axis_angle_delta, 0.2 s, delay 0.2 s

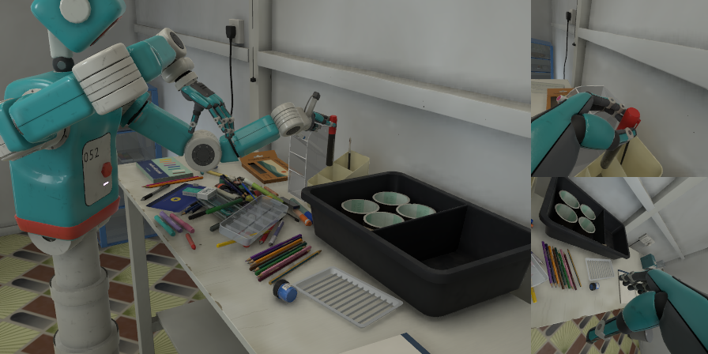R 297 47 292, 0 0 -100, 100 0 0, 63, tips 10 -8 81, 14 69 82, 3 70 83, -8 70 80, -19 69 68. L 449 451 222, 80 50 -33, 52 -86 -3, 13, tips 9 -19 83, 16 -41 83, 4 -42 83, -6 -28 37, -14 -28 34. Camera 666 -821 541, -27 90 -34, 96 29 0

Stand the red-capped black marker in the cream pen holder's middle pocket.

right position: 0.0 0.1 0.0; rotation: 0.53 -0.84 0.15 0.1
left position: 0.1 0.0 -6.2; rotation: 0.17 0.18 0.97 2.8; gripper: 0.0; thumb: 0.2 -1.5 -0.4; index: -0.1 0.9 -0.3; middle: 0.0 0.5 -0.2; ring: 0.0 0.0 0.0; little: 0.0 0.0 0.0
